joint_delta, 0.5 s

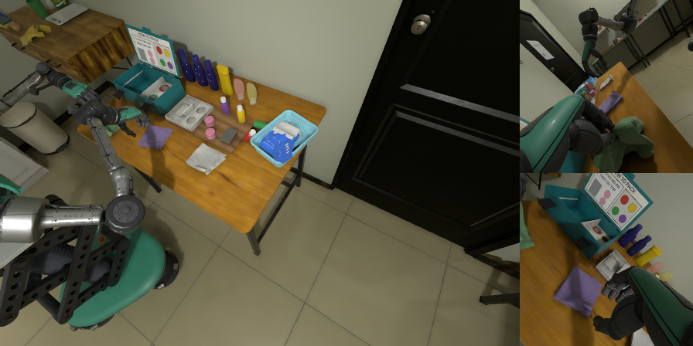R joints 54 44 -43 122 39 -86 41, 521 -123 853, 1 0 -100, 97 22 1, 36, tips 15 21 124, 21 72 125, 4 73 125, -13 72 122, -27 75 109. L joints 49 43 -29 81 109 -82 -74, 535 181 815, 1 -39 -92, -1 92 -39, 0, tips 15 -37 125, 22 -52 126, 4 -52 125, -13 -47 122, -28 -49 109. Torso joints 172. Base. Camera 229 -888 1528, 42 30 -86, 48 -87 -7

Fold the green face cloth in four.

R500500500500500500500501t500500500m500501500r500500500l500500500 L496502508481510487482500t505462481i496522490m501510494r500500500l500500500 B500500500
